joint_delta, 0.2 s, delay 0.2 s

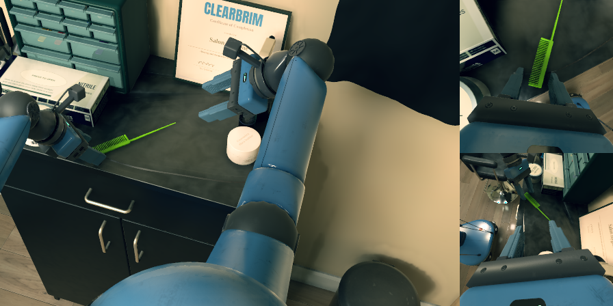R joints 0 46 56 47 -96 80, 691 -52 211, 3 73 -68, 94 20 26, 50. L joints 6 20 73 22 -69 136, 650 195 18, 43 -30 -85, -58 -82 0, 52. Torso joints 845. Camera 14 -237 935, 61 12 -78, 28 -96 6

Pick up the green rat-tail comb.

R500501498500501499500 L500501496501503499448
